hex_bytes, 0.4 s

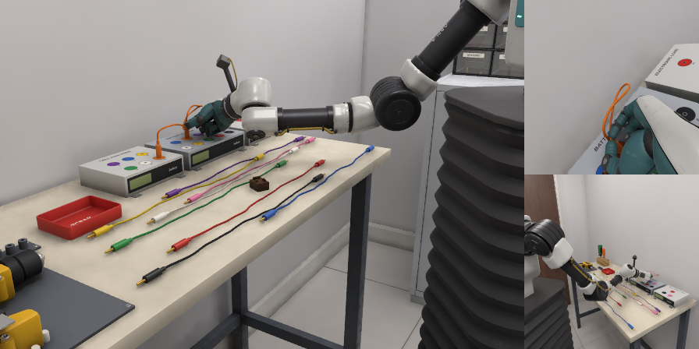R -195 315 1255, -88 47 -6, 1 15 99, 0, tips 17 35 106, 19 52 108, 7 46 62, -10 43 56, -22 42 51. Base. Camera 390, 0 33 94, 100 1 0

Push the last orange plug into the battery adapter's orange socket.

8577F07EE8048237E7FF48067D480E7EE83F81C8007F28268027F181C7FC7F380E800800800
